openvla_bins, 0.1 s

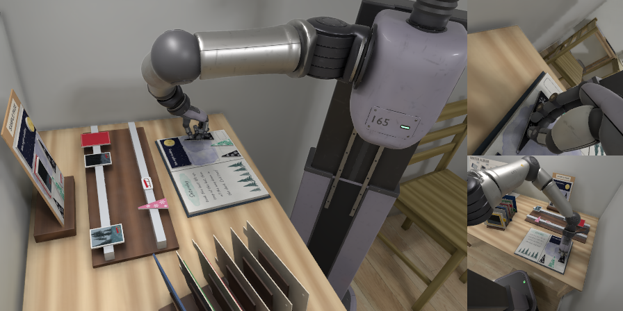R -114 -59 1038, -11 79 61, 91 -16 37, 4, tips 13 31 104, 20 47 105, 5 48 105, -8 34 55. Base. Camera 623, 11 -79 -61

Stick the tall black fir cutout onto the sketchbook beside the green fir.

128 126 127 128 128 128 12 128 128 128 128 128 128 128 128 128 128 128 128 128 128 128
